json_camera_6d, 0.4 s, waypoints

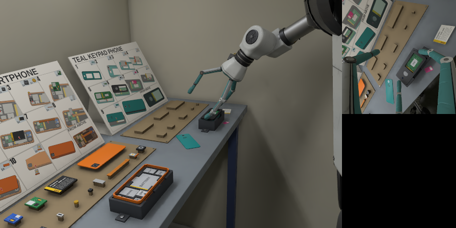R 124 -36 1152, -53 68 51, 74 67 -12, 130, tips 0 -71 200, 62 36 199, -62 36 199. Base. Camera 431, -4 -94 -33
{"arm": {"position": [0.124, -0.036, 1.152], "rotation": [0.422, -0.316, 0.850, 0.737, 0.665, -0.119], "gripper": 0.130, "thumb": [0.000, -0.071, 0.200], "index": [0.062, 0.036, 0.199], "middle": [-0.062, 0.036, 0.199]}, "base": [0.000, 0.000, 0.000]}

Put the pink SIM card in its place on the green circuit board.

{"arm": {"position": [0.124, -0.045, 1.148], "rotation": [0.422, -0.315, 0.850, 0.737, 0.665, -0.119], "gripper": 0.129, "thumb": [0.000, -0.071, 0.200], "index": [0.062, 0.036, 0.199], "middle": [-0.061, 0.036, 0.199]}, "base": [0.000, 0.000, 0.000]}
